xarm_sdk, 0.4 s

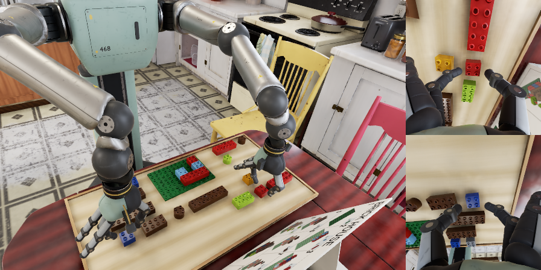R 647 -200 824, 0 0 -100, -1 -100 0, 43, tips 0 -32 145, 23 102 130, 0 30 147, -23 102 130. L 705 224 806, 0 2 -100, 100 7 0, 43, tips 0 31 144, 23 -102 129, 0 -29 146, -23 -102 129. Base. Camera 1050 -279 1411, -65 47 -60, 55 83 7
right.set_servo_cartesian([646.7, -200.1, 823.7, 179.7, 0.1, -0.4])
right.set_gripper_position(293)
right.move_thumb(0.0, -31.6, 144.7)
right.move_index(23.0, 101.9, 129.9)
right.move_middle(0.0, 29.6, 146.8)
right.move_ring(-23.0, 101.9, 129.9)
left.set_servo_cartesian([705.0, 223.5, 805.6, 180.0, -0.9, 94.2])
left.set_gripper_position(289)
left.move_thumb(0.0, 31.1, 144.4)
left.move_index(23.0, -102.4, 129.2)
left.move_middle(0.0, -29.4, 146.1)
left.move_ring(-23.0, -102.4, 129.4)
base.move(0.0, 0.0, 0.0)

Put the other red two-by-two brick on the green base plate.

right.move_thumb(0.0, -31.8, 144.7)
right.move_index(23.0, 103.4, 129.3)
right.move_middle(0.0, 28.7, 146.5)
right.move_ring(-23.0, 103.4, 129.2)
left.set_servo_cartesian([706.0, 222.9, 793.0, 180.0, -0.9, 94.2])
left.move_thumb(0.0, 31.7, 144.4)
left.move_index(23.0, -102.6, 129.8)
left.move_middle(0.0, -29.8, 145.9)
base.move(0.0, 0.1, 0.0)
